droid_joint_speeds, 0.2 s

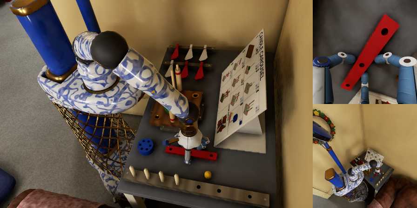R joints 29 56 29 108 -53 31 -70, 492 -47 783, 0 0 -100, -29 96 0, 49, tips 0 -33 134, 28 16 134, -28 16 134. Torso joints 580. Base. Camera 758 -490 1694, -43 49 -75, 84 52 -14

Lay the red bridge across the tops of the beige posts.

[-0.01, 0.01, -0.01, -0.01, -0.01, -0.01, 0.01, 0.71, 0.000, 0.008, 0.000, -0.004, -0.005, -0.001, 0.005, -0.003, 0.000, 0.000, 0.000, 0.000, 0.00]
